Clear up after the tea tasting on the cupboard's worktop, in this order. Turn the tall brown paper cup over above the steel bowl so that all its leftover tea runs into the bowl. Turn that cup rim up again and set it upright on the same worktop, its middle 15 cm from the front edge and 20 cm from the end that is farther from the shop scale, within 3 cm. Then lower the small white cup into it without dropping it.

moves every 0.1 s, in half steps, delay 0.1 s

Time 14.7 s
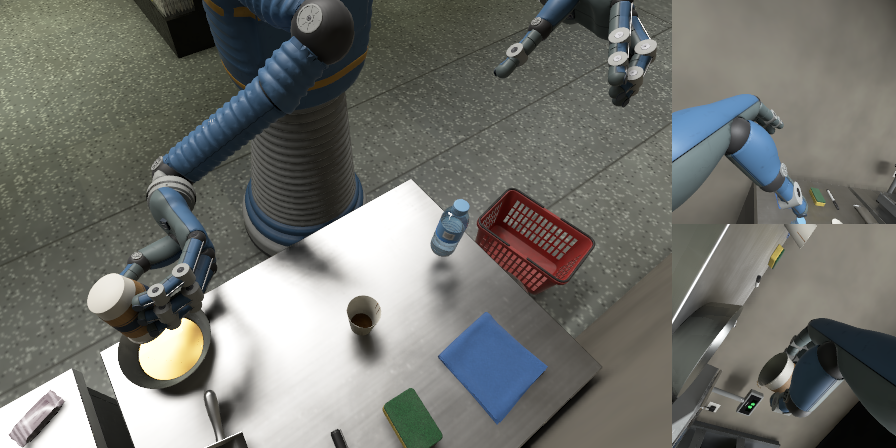C556 R426652311460485409592486462063t527529698i537619699m507617699r478615694e497597418 L597603397451544425434537565154t526517696i537333698m507332700r478331694e627524554

R496496501
hold
R497496503500498500500
R500498503
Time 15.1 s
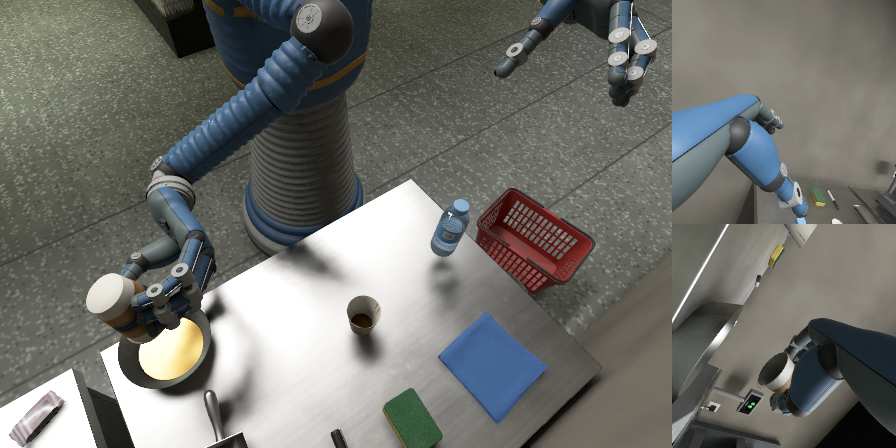C556 R426651311460485410591486462063t527529698i537619699m507617699r478615694e497597417 L597603397451544425434537565154t526517696i537333698m507332700r478331694e628524554

hold
hold
R499496501 Li498500500m500510500r500502500
Li495500500m500541492r500531500
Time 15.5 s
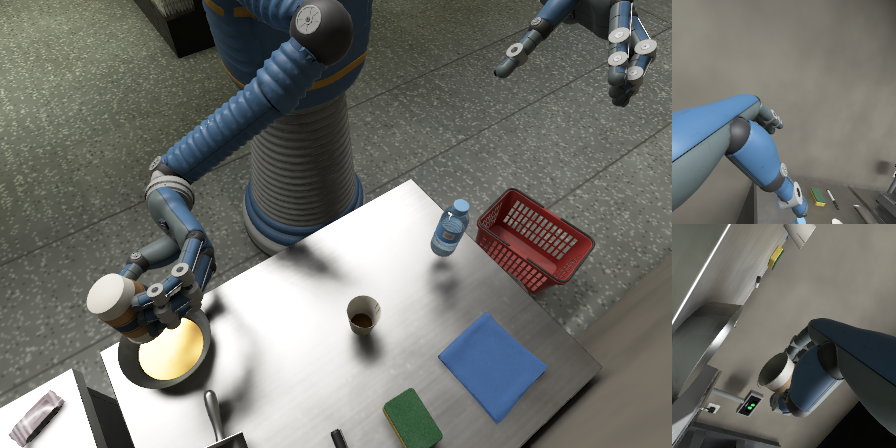C556 R426652311461485409592486463063t527529698i537619699m507617699r478615694e496597417 L597603397451544425434537565154t526517696i537333698m507332700r478331694e627524554

Li492500499m501580463r501581479
Li492500499m503582429r503597432
Lm504549438r503565418
Lm502516465r503521439
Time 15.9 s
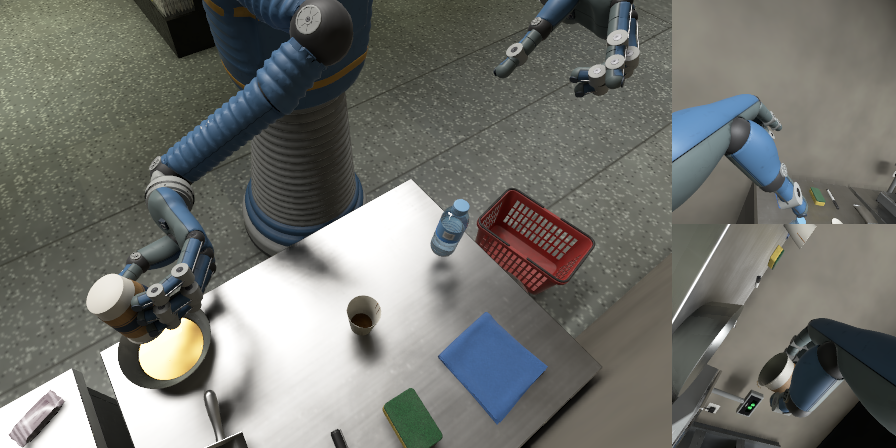C556 R426652311461485409592486463063t527529698i537619699m507617699r478615694e496597417 L597603397451544425434537565116t526517696i529337699m508414661r479415668e627524554

Lm501504489r501502481
Lm500501492r501500493
Lt500496501i499505501
R499496501500502497500 Lt500488502i499513501
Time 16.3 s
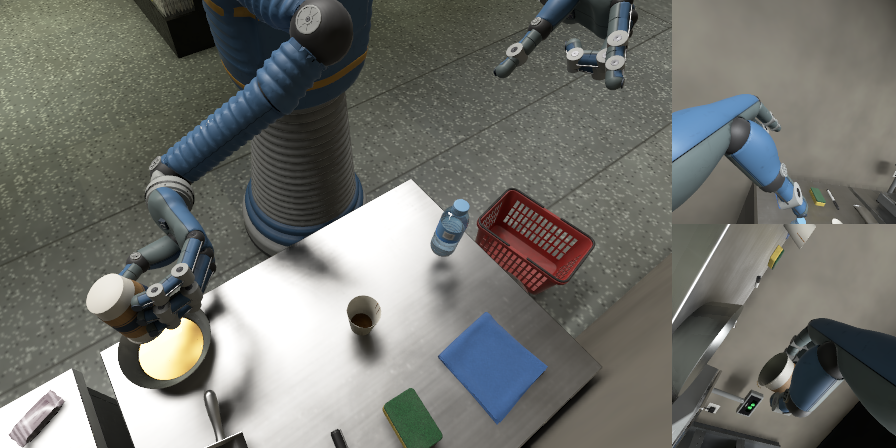C556 R426652311461485409592486463063t527529698i537619699m507617699r478615694e496597417 L597603397451544425434537565108t527518696i527337699m511430623r482436610e627524554

R496494501502502493500
R493492501503502486500 Lt500486501i500506499
R490492501506502480500 Lt499489500i500508499
R489490500508504473500 Lt499490500i500511500
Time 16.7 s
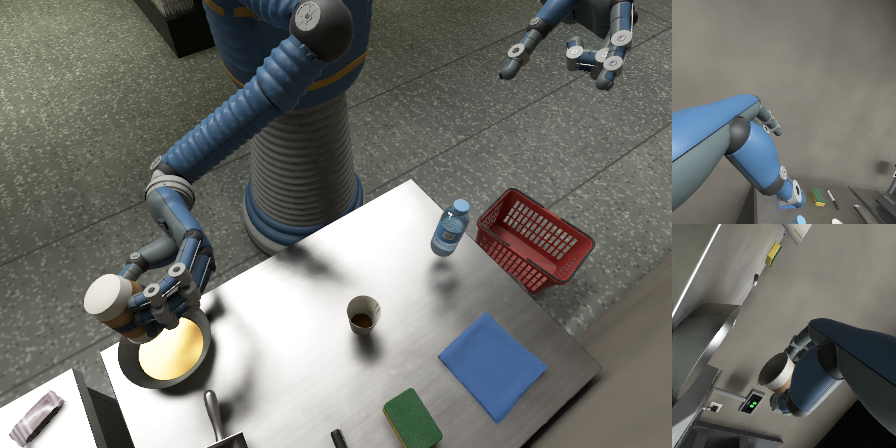C556 R426651310459487409591482462063t527529698i537619699m507617699r478615694e496595417 L597603397451544425434537565088t527504698i526350700m510430620r482436607e627524554

R486488497508504468500 Lt500491500i500511500
R483486496510506461500 Lt500491500i500511500
R480486496510506458500 Lt500491500i500511500
R479484498510506458500 Lt500491500i500511500
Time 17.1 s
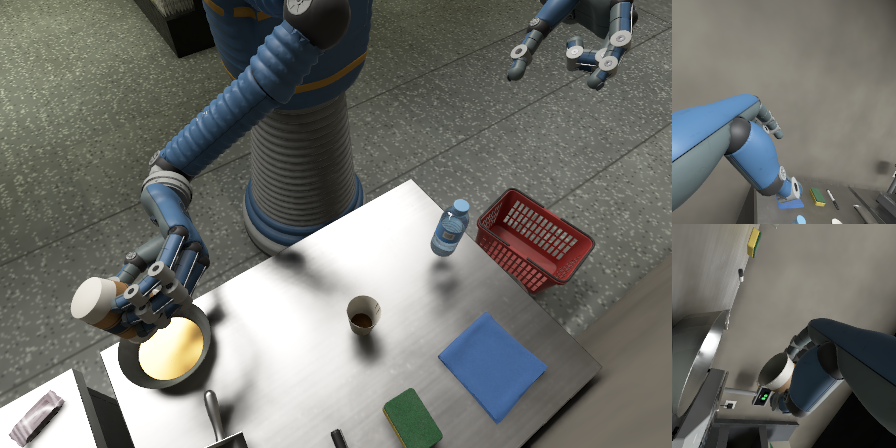C556 R423651310456501410584466458063t527529698i537619699m507617699r478615694e494586414 L597603397451544425434537565069t526491699i526364700m510430620r482436607e628524554

R477486499509506459500 Lt500491500i500512500
R479484498509506459500 Lt500491500i500512500
R479484498509506456500 Lt500491500i500512500
R476484498509506456500 Lt500491500i501513500
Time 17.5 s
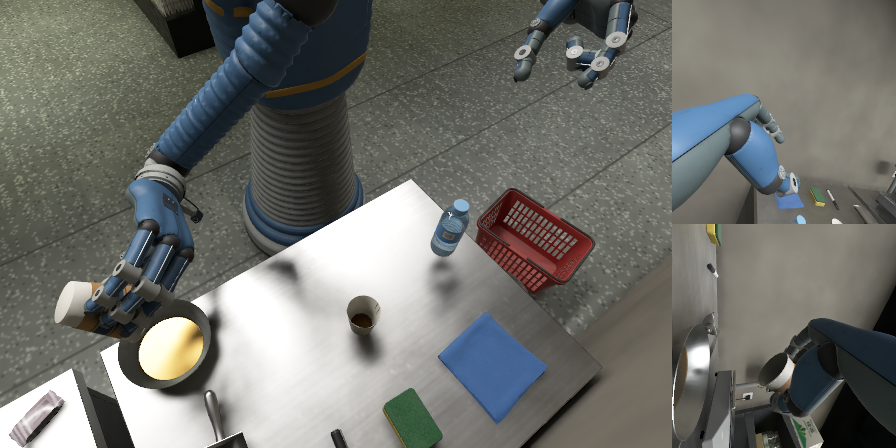C556 R419650309455519413570447452063t527529698i537619699m507617699r478615694e489574410 L597603397451544425434537565050t526480698i526378700m510430620r482436607e628524554

R476486500507506458500 Lt500490500i501513500
R476486500507506458500 Lt500489500i501513500
R476486500507506458500 Lt500488500i500506500
R476484500506506459500 Lt500486500i500505500
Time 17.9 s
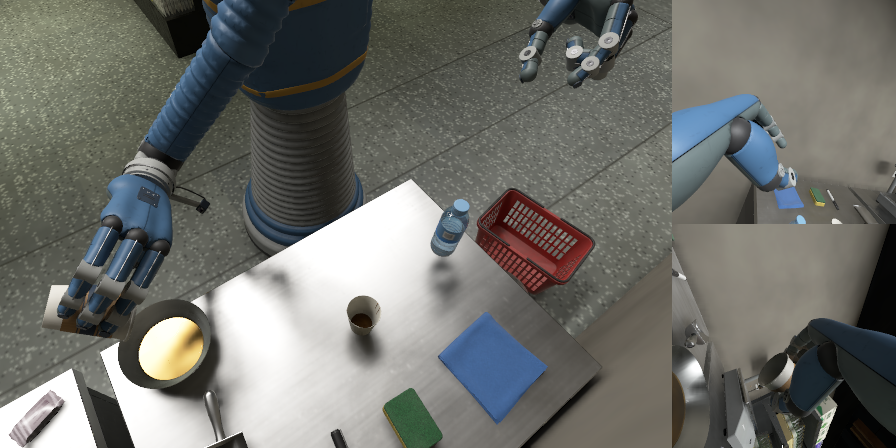C556 R415649309459536416550432446063t527529698i537619699m507617699r478615694e481561406 L597603397451544425434537565031t526468699i528394700m510430620r482436607e628524554

R477486502505504458500 Lt500491500i500502500
R476488503502504458500 Lt501492498i502511498m500500498r500500498
R474488502502506458500 Lt500497500i500501500m501500500r499500500
R476488503499506457500 Lt501494499i501505499m500500499r499500500
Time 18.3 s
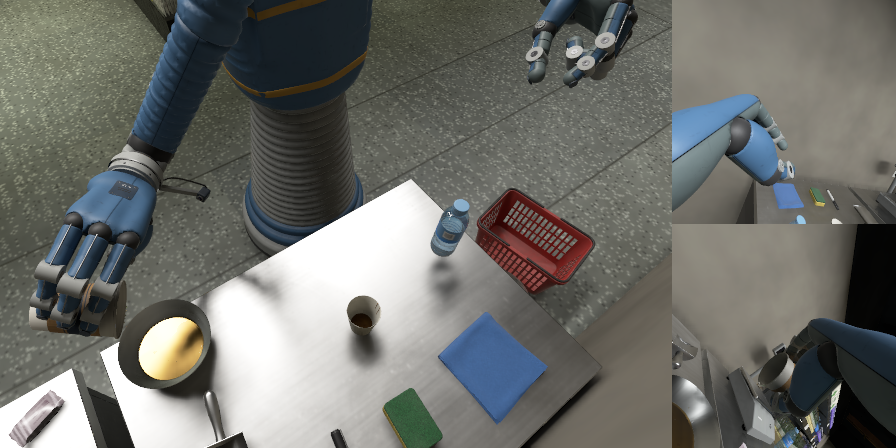C556 R411647309469549419526422443063t527529698i537619699m507617699r478615694e471550402 L597603397451544425434537565014t527455698i529400700m510430619r482436606e628524554

R480488505497504459500 Lt501487497i502510497m500500496r500499496
R490488509496504460500 Lt500498500i500499500m500500501r500500501
R502488514496502460500 Li499494501m500500502
R525486521499500460500 Lt499506502
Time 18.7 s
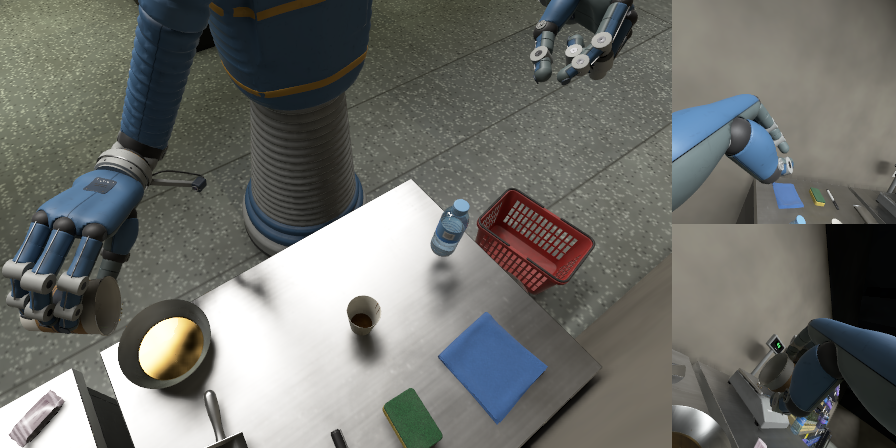C556 R408646309480555419502417444063t527529698i537619699m507617699r478615694e459543399 L597603397451544425434537565000t528445696i530409698m511430617r482435604e628524554

R544486527503496462500 Li499496501
R571482533506492462500
R587482542510490464500e497446530
R601484545511486465500
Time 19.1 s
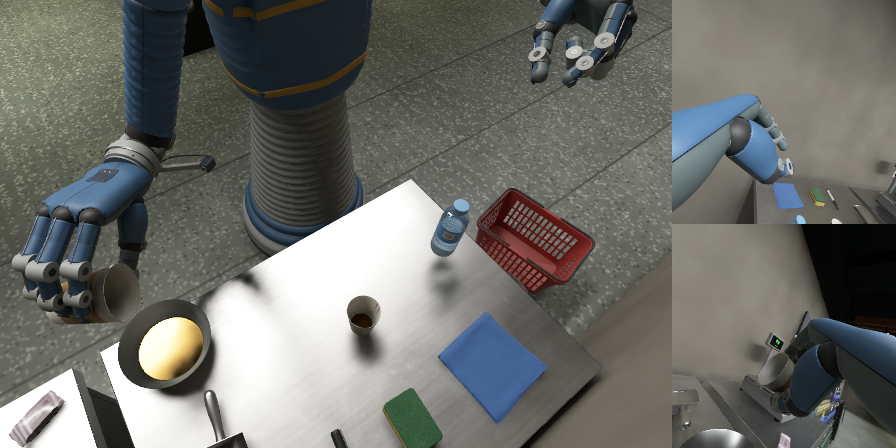C556 R417645314497558419481420443063t527529698i537619699m507617699r478615694e453535400 L597603397451544425434537565010t527451698i529399700m511430620r481436607e628524554

R607486546514484465500
R610488546514484465500
R608492547516484464500
R611494547514484465500
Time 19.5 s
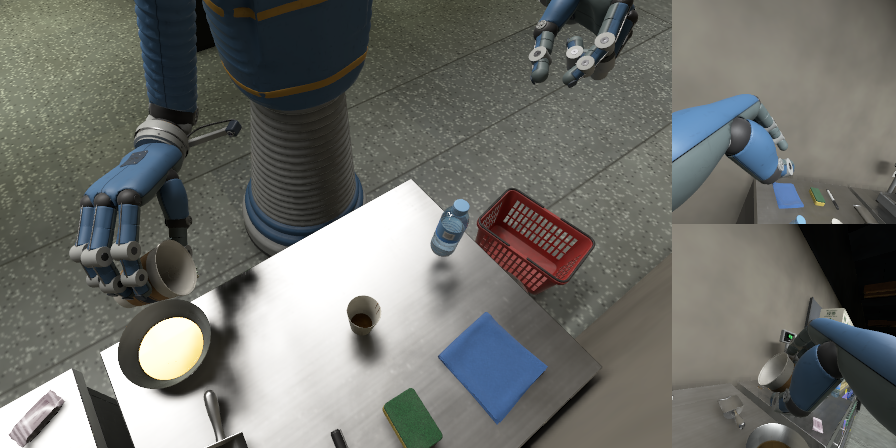C556 R438643322518563424468431435063t527529698i537619699m507617699r478615694e452524407 L597603397451544425434537565011t527451698i529399700m511430620r481436607e627524554

R610496546513482464500
R610496546513482464500
R608500547516482464500
R610500546516482464500e486496499
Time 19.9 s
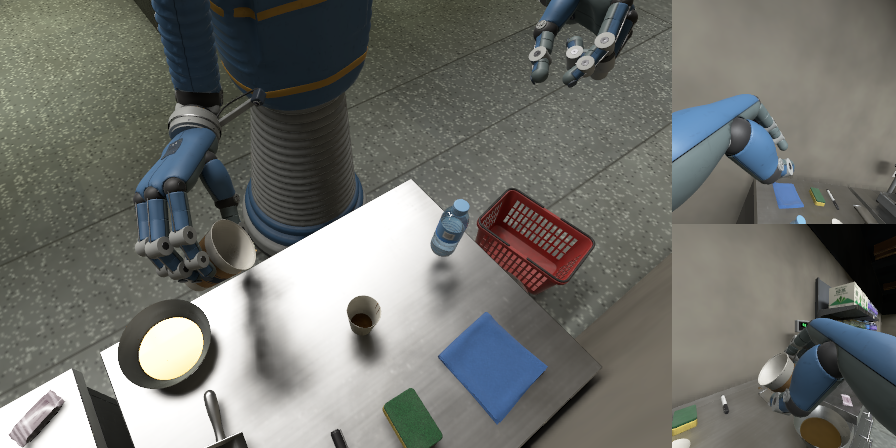C556 R461642331539562432459445427063t527529698i537619699m507617699r478615694e448518409 L597603397451544425434537565011t527451698i529399700m511430620r481436607e627524554

R610504546514482462500
R610508546514482462500
R610512546513484464500
R611514544514482465500
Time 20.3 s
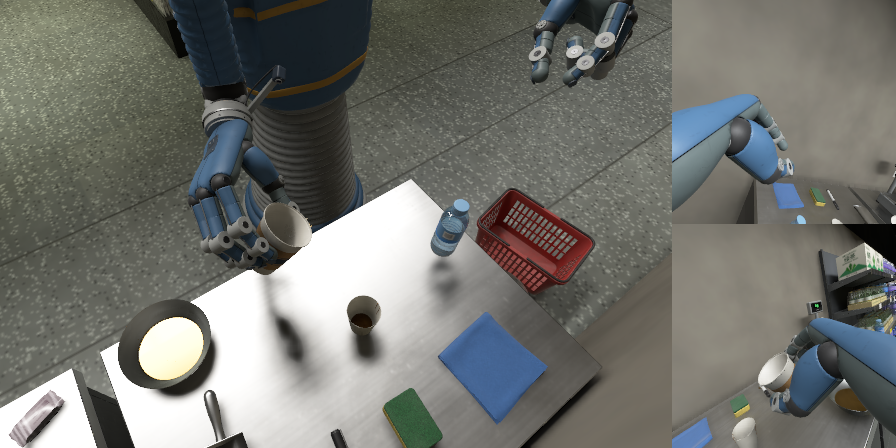C556 R483643339560555442455463419063t527529698i537619699m507617699r478615694e446518408 L597603397451544425434537565011t527451698i529399700m511430620r481436607e627524554

R611518544514482465500e505546471
R607526543514482462500t500507500r500499500e511558465
R606534544514482462500
R600546541513484467500
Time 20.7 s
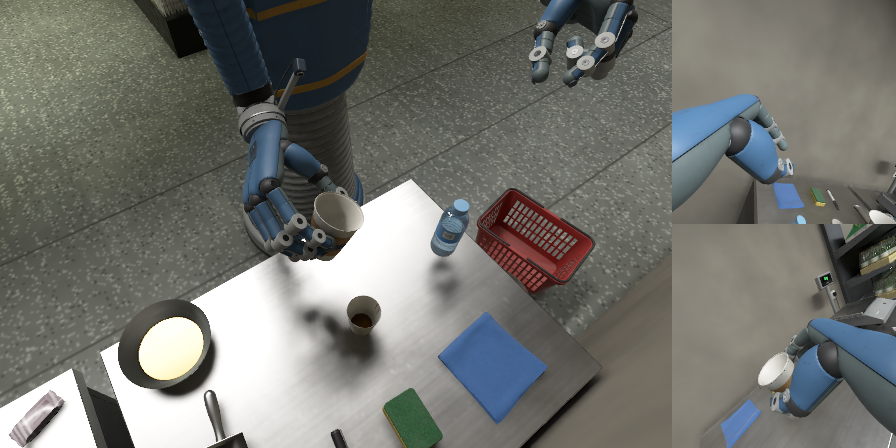C556 R506646348577544453457481412063t527529698i537619699m507617699r478614694e447526403 L597602397451544425434537565011t527451698i529399700m511430620r481436607e627524554

R593558539511486471500
R582574536509488478500
R571584533508490482500
R554590526506494489500
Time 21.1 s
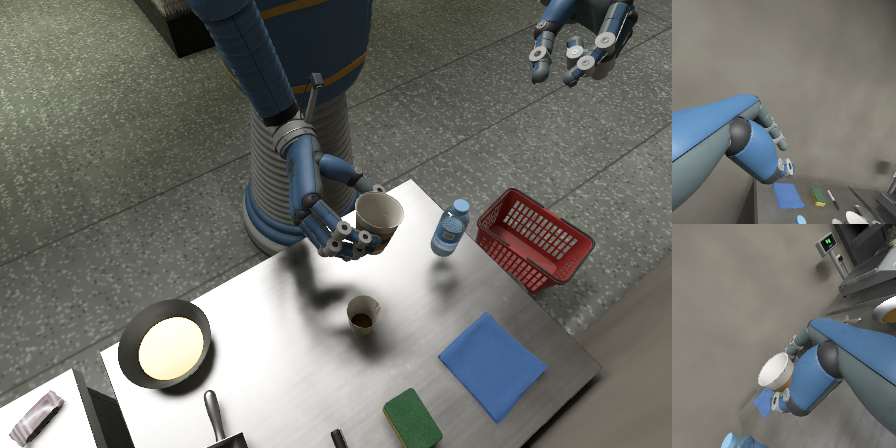C556 R525656355588530462461496408063t527529698i537619699m507617699r478614694e452543397 L597603397451544425434537565011t527451698i529399700m511430620r481436607e627524554

R537590520503496494500e550602492
R522584512
R511572509
R503554506
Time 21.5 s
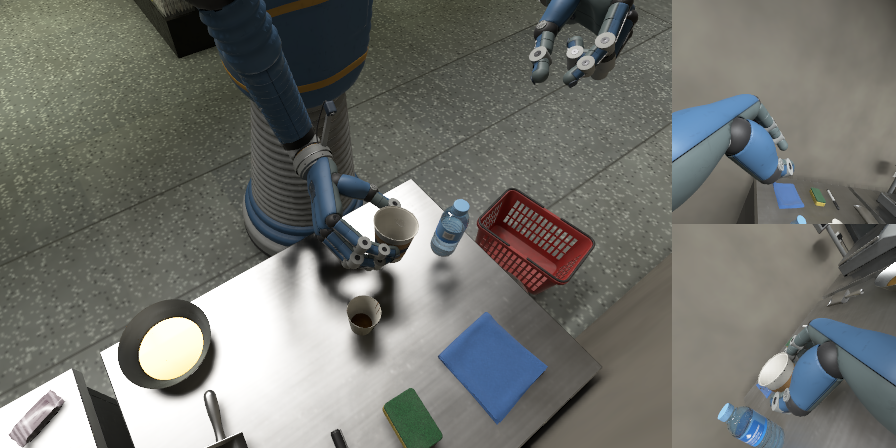C556 R535673359590525465464500407063t527529698i537619699m507617699r478614694e461562394 L597603397451544425434537565011t527451698i529399700m511430620r481436607e627524554

R498536504
R497520503
R497510500
hold
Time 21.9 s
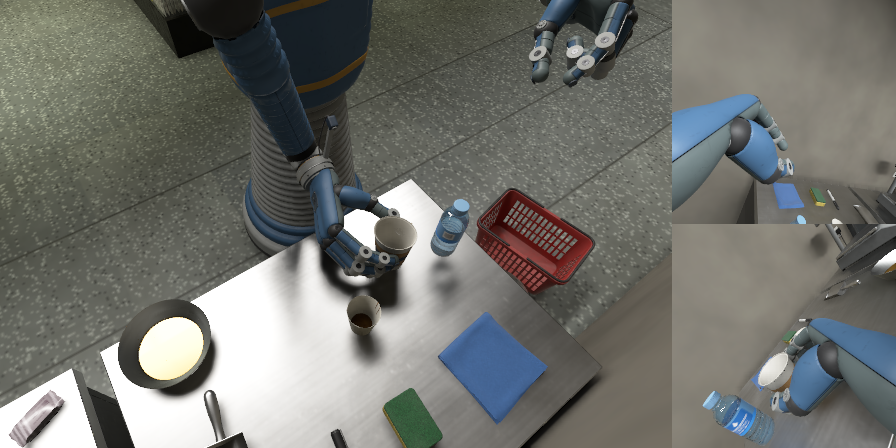C556 R535681360590525465464500407063t527529698i537619699m507617699r478614694e463570394 L597603397451544425434537565011t527451698i529399700m511430620r481436607e627524554

hold
hold
hold
hold
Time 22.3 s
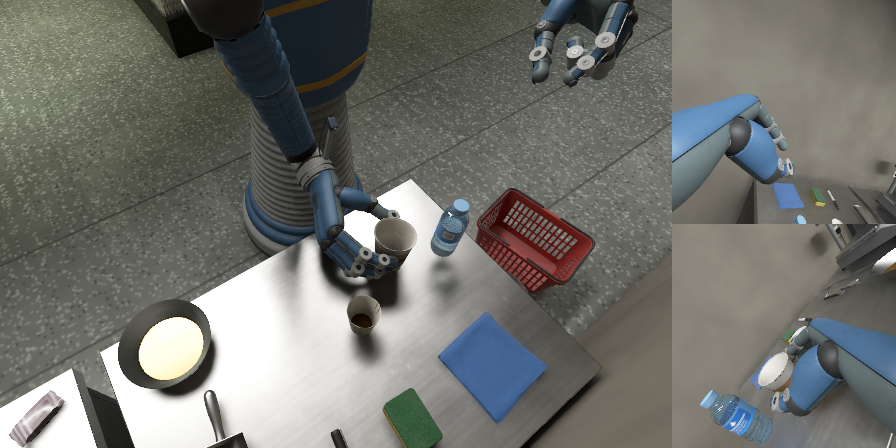C556 R535682360590526465464500407063t527529698i537619699m507617699r478614694e463571394 L597603397451544425434537565011t527451698i529399700m511430620r481436607e627524554

L496496501
L494494503
hold
R496498501 L494494503
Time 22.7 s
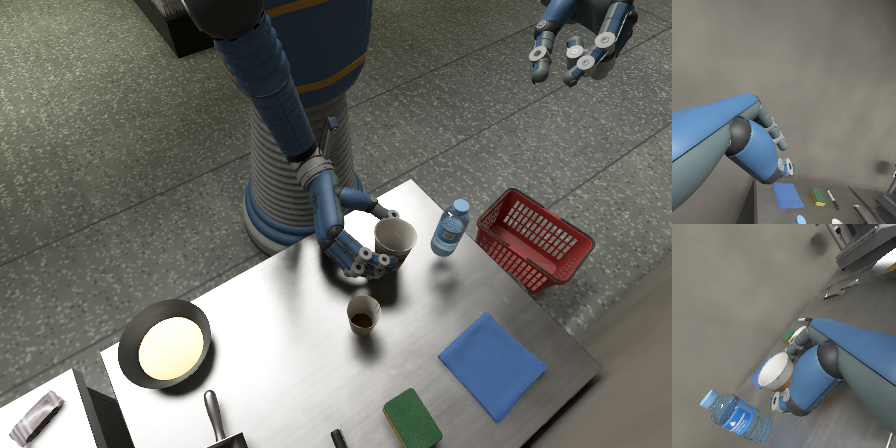C556 R535682360590526465464500407063t527529698i537619699m507617699r478614694e463570394 L597602397451544425434537565011t527451698i529399700m511430620r481436607e627524554

L496496501
hold
Rt500506499i500496500r500499500
R499498501t500503500i500498500m500499500
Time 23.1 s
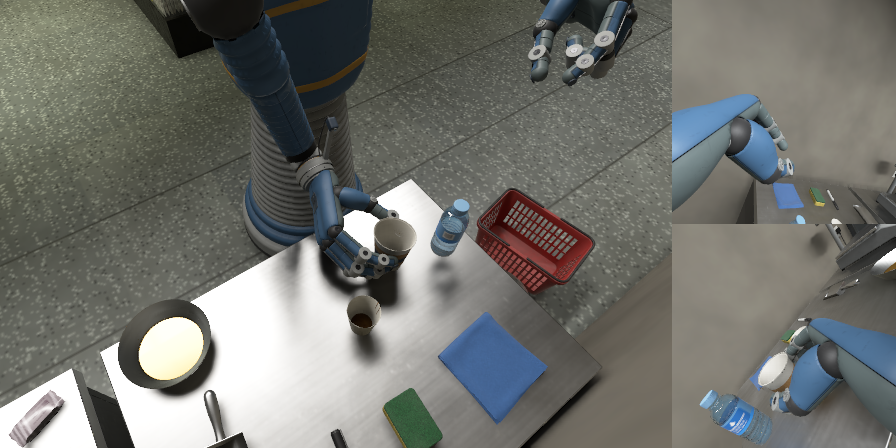C556 R535682360590526465464500407063t527529698i537619699m507617699r478614694e463570394 L597602398451544425434537565011t527451698i529399700m511430620r481436607e627523554

Rt500499500i500501500m500501500r500501500
Rt500498500i500502500m500502500r500502500
Rt500497500i500503500m500503500r500504500
Rt500496500i500504500m500504500r500505500
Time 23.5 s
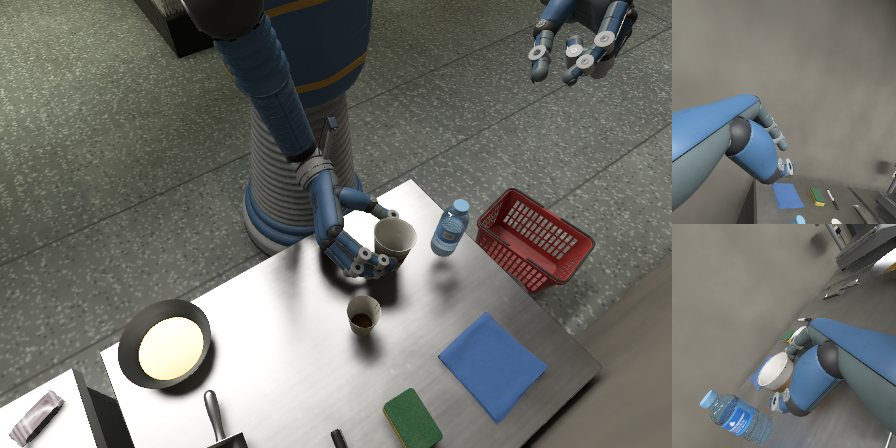C556 R535682360590526465464500407066t527528698i537621700m507618699r478615694e463571394 L597602398451544425434537565011t527451698i529399700m511430620r481436607e627524554

Rt500492500i500509500m500511500r500515500
Rt500492500i500508500m500511500r500515500
Ri500506500
hold
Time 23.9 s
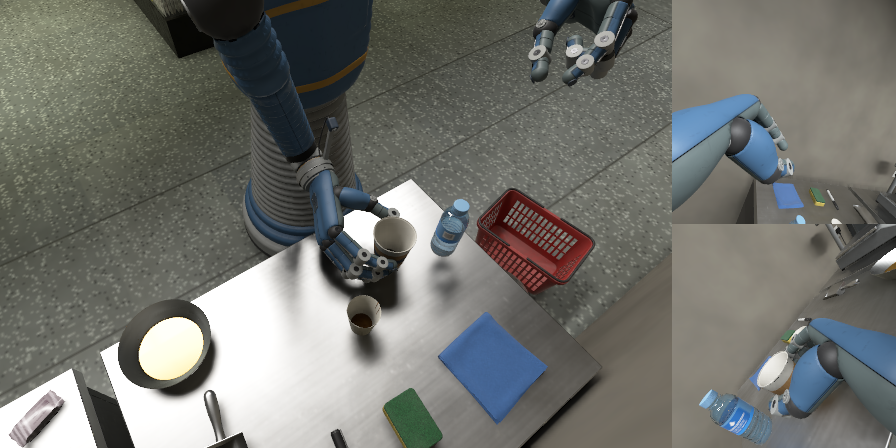C556 R535682360590526465464500407082t527520698i537629700m507628699r478628694e463571394 L597602397451544425434537565011t527451698i529399700m511430620r481436607e627524554

hold
hold
hold
hold
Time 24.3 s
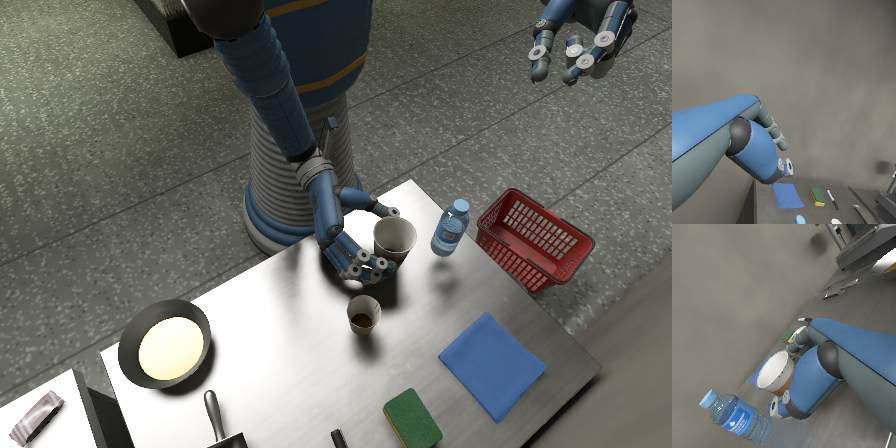C556 R535682360590526465464500407087t527518698i537631700m507631699r478632694e463571394 L597602398451544425434537565011t527451698i529399700m511430620r481436607e627523554

R490496504t500496500i500505500m500505500r500504500 L492496497501502499500
R481496506t500491500i500509500m500509500r500509500 L485496489504506496500
R465494513 L474496478509510495500
R453492516 L465498467514514492500
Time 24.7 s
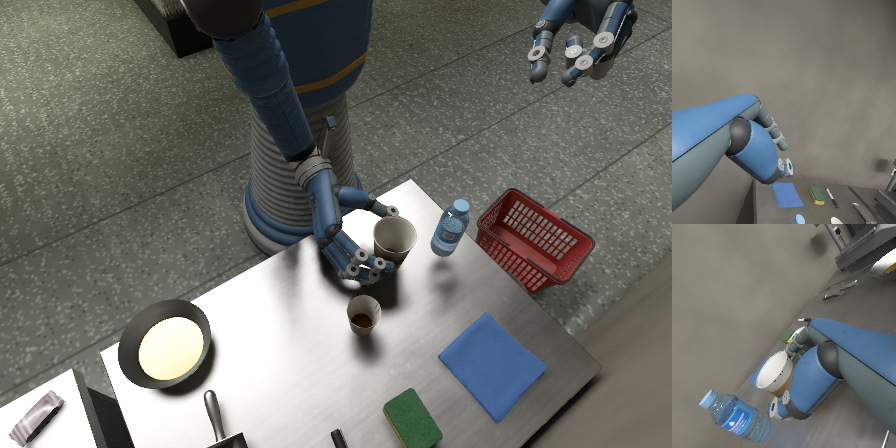C556 R534682360590526465464500407095t527514698i537636700m507636699r478636694e463570393 L596602397450545426435537567011t527451698i529399700m511430620r481436607e627523553

R433488518501500501500 L454498456519518488500
R416484515 L444502445522524485500
R402478509501498504500 L433506436522528483500
R394474497502498509500e452456490 L432510432523528481500
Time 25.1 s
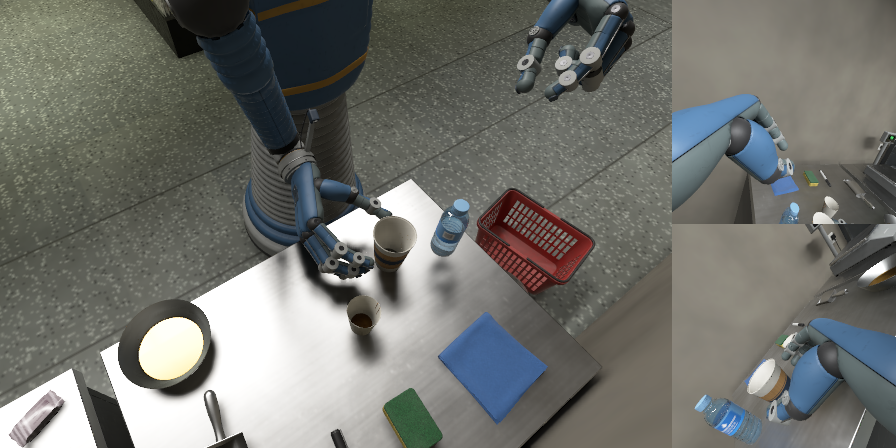C556 R522680363590528465464500407104t527509698i537640700m507640699r478641694e457568392 L587604389445557439447532578011t527451698i529399700m511430620r481436607e624522547

R390468481505498512500e446438495 L429516429522528480500
R388462467504500513500 L429520429519528480500
R390460454505500514500 L428530428516528479500
R393460446505502514500 L425534425514528479500
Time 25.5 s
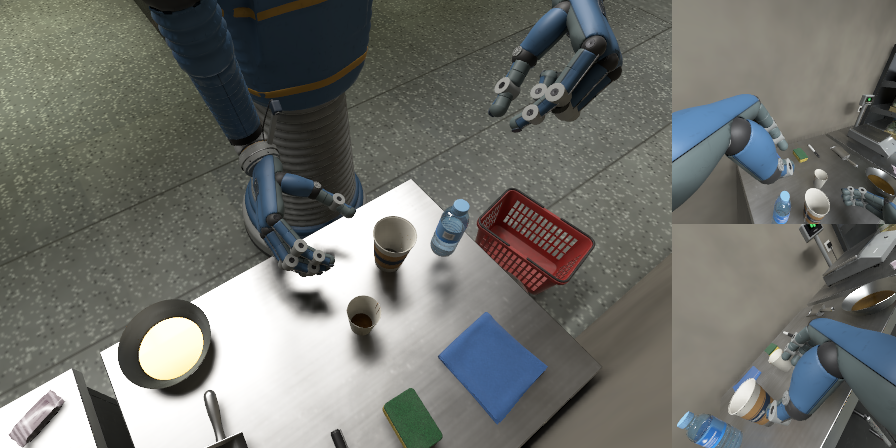C556 R502675361588535467465500406105t527509698i537640700m507640699r478641694e447557390 L574608377443573463469523592011t527451698i529399700m511430620r481436607e627535534

R398460439505502514500e444416516 L418538423511528479500
R403462439504502516500e457424521 L415546423507526478500
R420464446502502514500e469436523 L414552424504524475500
R435468456501502513500e477450519 L414558427501522475500
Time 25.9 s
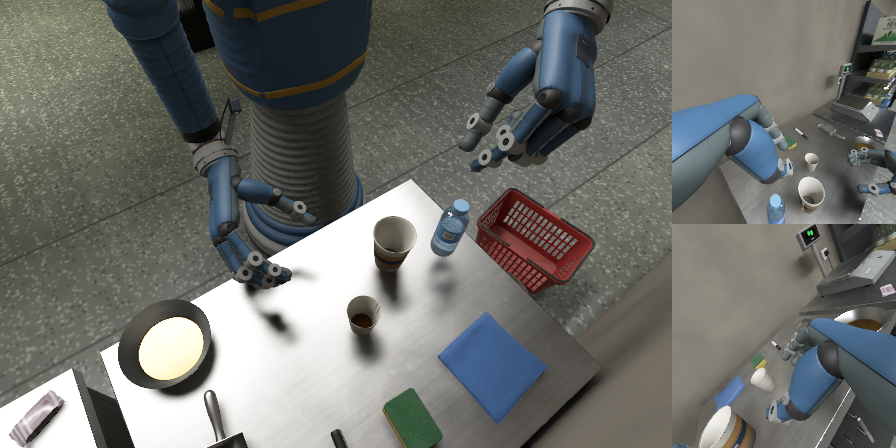C556 R482669350584544470466501406105t527509698i537640700m507640699r478641694e434541393 L559617363449584484492514599011t527451698i529399700m511430620r481436607e620550511

R456476470e488468514 L414562430497518473500
R471482480500504506500 L418568431496514472500
L419572436491510470500
R496494498 L422576439490508468500
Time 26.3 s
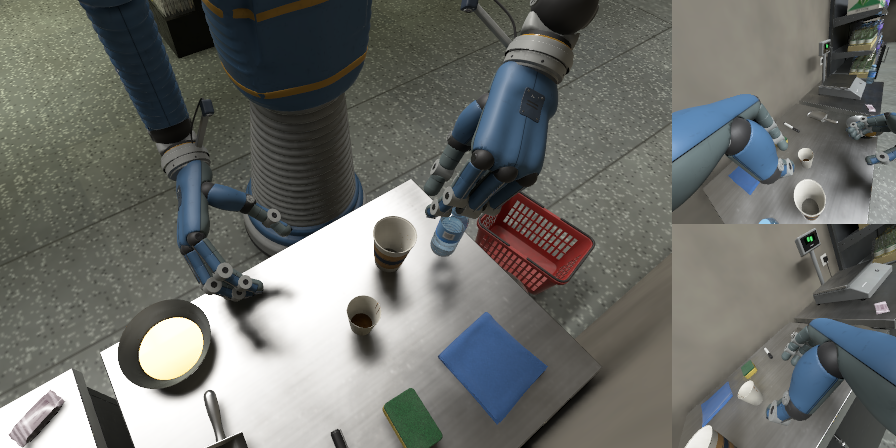C556 R471666343582549471466501406105t527509698i537640700m507640699r478641694e429532396 L544630349462592493510511599011t527451698i529399700m511430620r481436607e603558491

L424582444486506467500
L429586449486504467500e389530436
L438588456483500470500e398530445
L448588464484498474500
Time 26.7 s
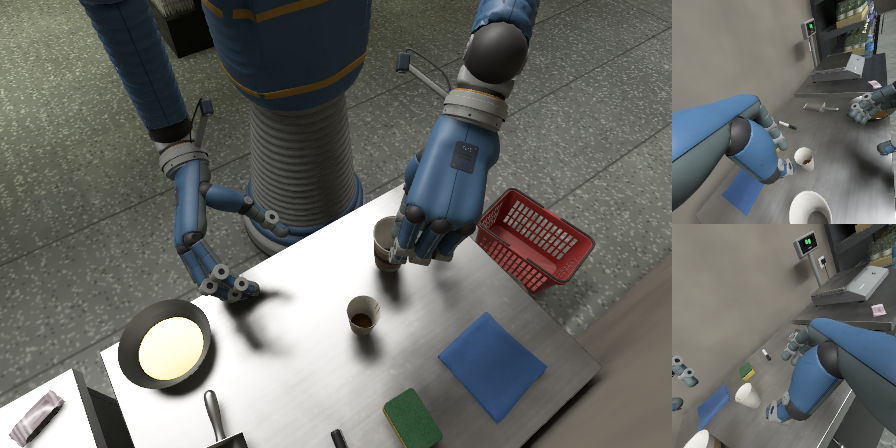C556 R471665342581550469464500407105t527509698i537640700m507640699r478641694e429532396 L530647337481598491518513598011t527451698i529399700m511430620r481436607e583562478

L460580474487496480500
L471566483489496485500
L483546491491498490500
L490530498492498494500
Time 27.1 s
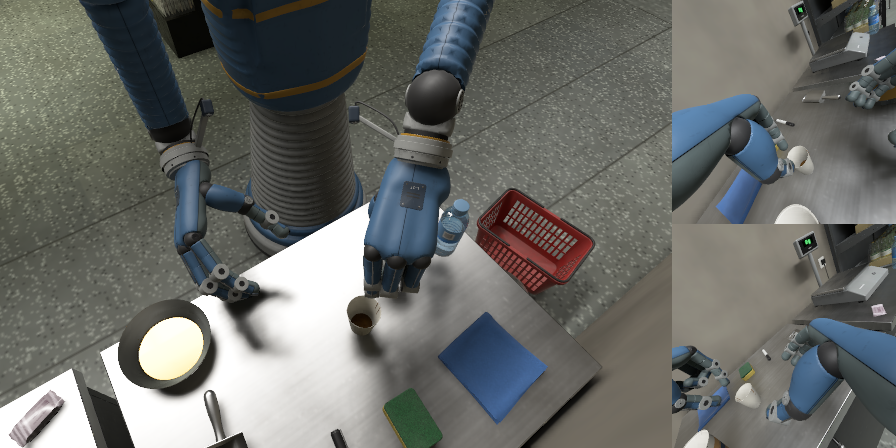C556 R471665342581550469464500407105t527509698i537640700m507640699r478641694e430532396 L522663330494599485519516597011t527451698i529399700m511430620r481436607e567565471

L494514503
hold
hold
hold
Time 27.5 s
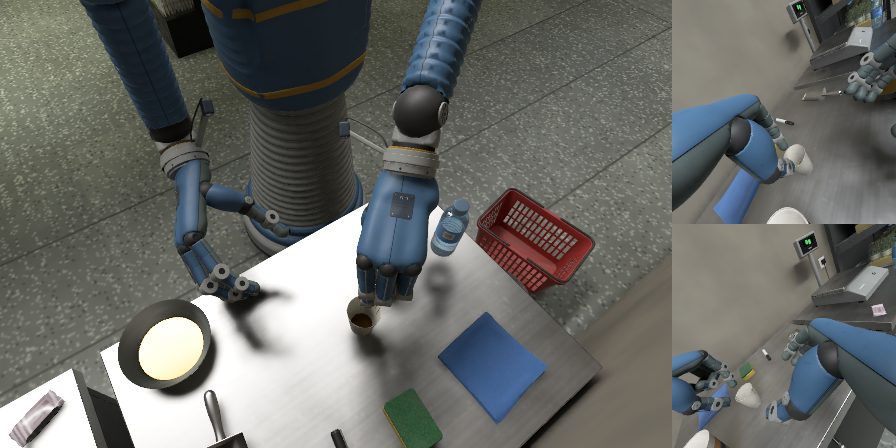C556 R471665342581550469464500407105t527509698i537640700m507640699r478641694e430532396 L521668329496598481518519596011t527451698i529399700m511430620r481436607e563565470

hold
hold
hold
R504494504
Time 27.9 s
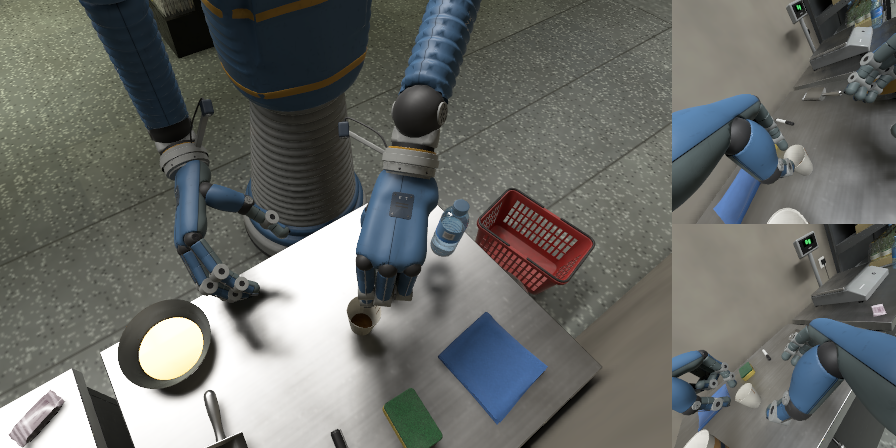C556 R471665342581550469464500407105t527509698i537640700m507640699r478641694e430532396 L521668329497598481518519596011t527451698i529399700m511430620r481436607e563565470

hold
hold
R501496504
hold
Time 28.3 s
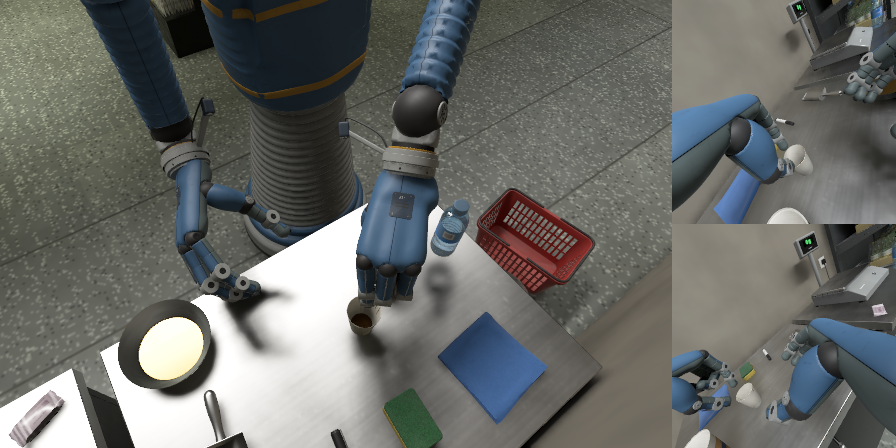C556 R471665342581550469464500407105t527509698i537640700m507640699r478641694e430531396 L521668329497598481518519596011t527451698i529399700m511430620r481436607e563565470

hold
L500506508
L500518508
L501534510
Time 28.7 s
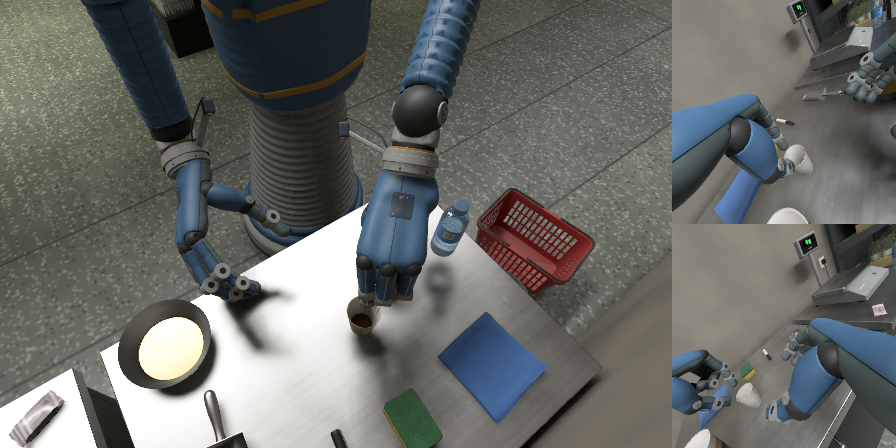C556 R471665342581550469464500407105t527509698i537640700m507640699r478641694e430531396 L522668329497598481518519596011t527451698i529399700m511430620r481436607e563565470

L500544508
L500546508
L497540508
L500526508
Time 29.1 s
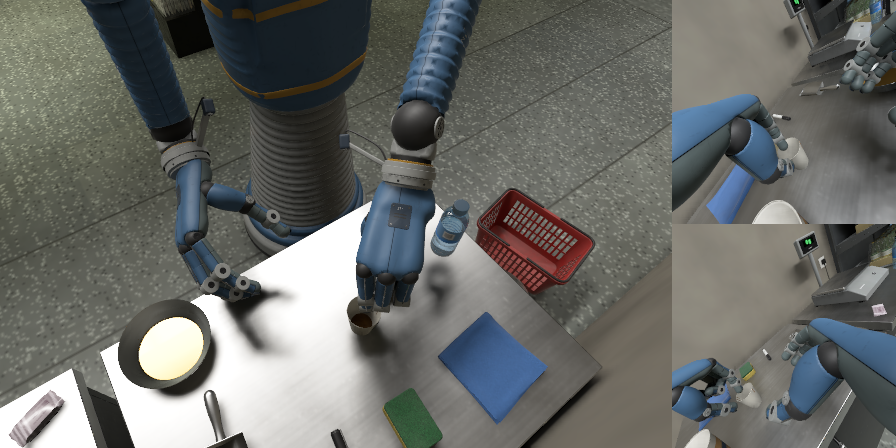C556 R471665342581550469464500407105t527509698i537640700m507640699r478641694e430531396 L522676329496598482518519596011t527451698i529399700m511430620r481436607e562570469

L497514508
hold
L498498507500500500500
hold
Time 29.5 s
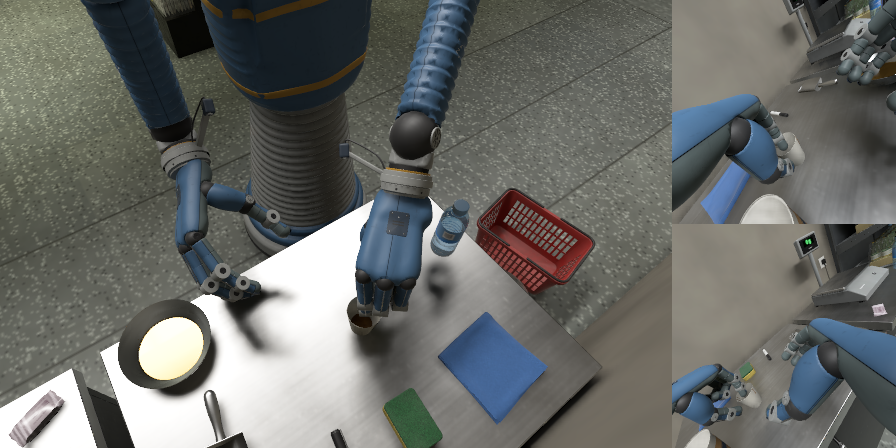C556 R471665342581550469464500407105t527509698i537640700m507640699r478641694e430531396 L522681330496598481518519596011t527451698i529399700m511430620r481436607e561572468

hold
hold
Lt500494500i501505500
hold
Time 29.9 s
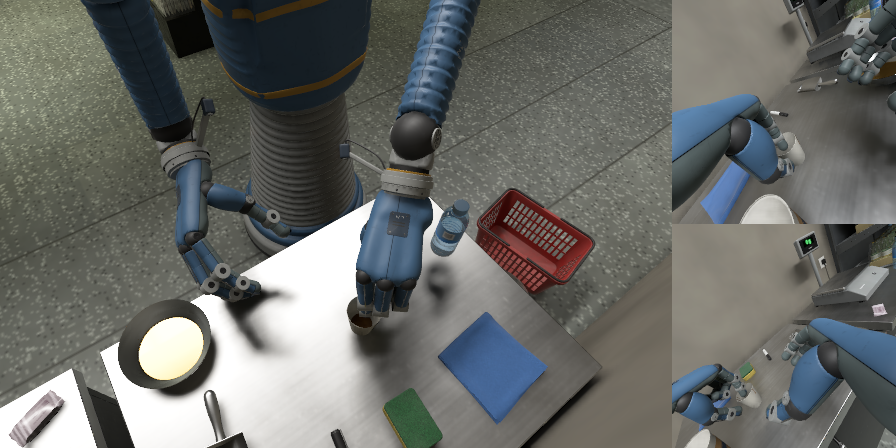C556 R471665342581550469464500407105t527509698i537640700m507640699r478641694e430531396 L522681330496598482518519597011t527451698i529399700m511430620r481436607e561573468

Lt500494500i501506500
Lt500495500i500505500
Lt500496500i500505500
Lt499495500i500506500
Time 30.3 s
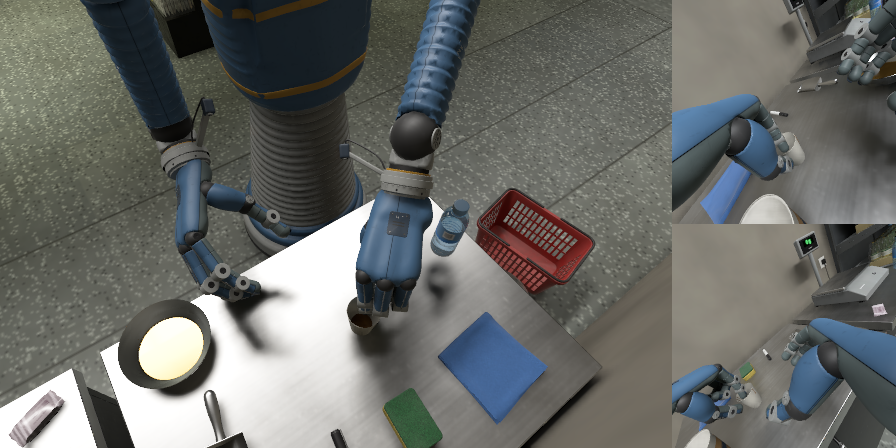C556 R471665342581550469464500407105t527509698i537640700m507640699r478641694e430531396 L522681330496598482518519597001t527444698i530406700m511430620r481436607e561573468

Lt500495500i501506500
Lt500495500i501506500
Lt500495500i501505500
Lt500498499i500502499m500500499r500500499
